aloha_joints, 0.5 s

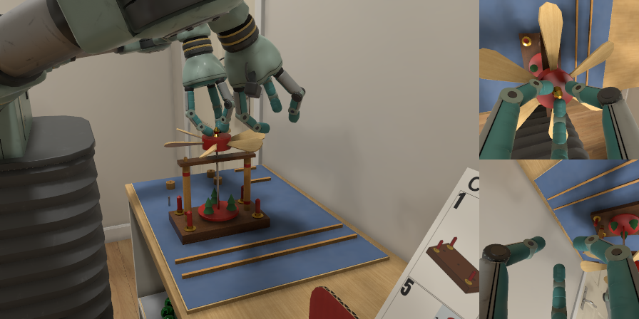R joints 120 52 -104 124 -120 83 108, 509 -201 290, 52 15 -84, -50 85 -15, 43, tips 0 -30 146, 25 15 147, -26 15 147. L joints 96 18 -81 108 -121 102 -2, 458 -34 234, 14 -25 -96, 46 -84 29, 20, tips 0 18 146, 15 -9 146, -16 -8 146. Torso joints 366. Base. Camera 179 -814 447, 37 87 -32, 92 -39 0
[1.683, 0.313, -1.407, 1.882, -2.112, 1.772, -0.034, 0.14, 0.000, 0.018, 0.146, 0.015, -0.009, 0.146, -0.016, -0.008, 0.146, 2.096, 0.909, -1.812, 2.165, -2.102, 1.440, 1.891, 0.30, 0.000, -0.030, 0.146, 0.025, 0.015, 0.147, -0.026, 0.015, 0.147, 0.366, 0.000, 0.000, 0.000]

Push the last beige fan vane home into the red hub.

[1.761, 0.368, -1.364, 1.899, -2.036, 1.827, -0.080, 0.14, 0.000, 0.017, 0.146, 0.015, -0.009, 0.146, -0.016, -0.008, 0.146, 2.096, 0.908, -1.812, 2.166, -2.102, 1.441, 1.892, 0.31, 0.000, -0.029, 0.146, 0.025, 0.015, 0.147, -0.026, 0.015, 0.147, 0.366, 0.000, 0.000, 0.000]
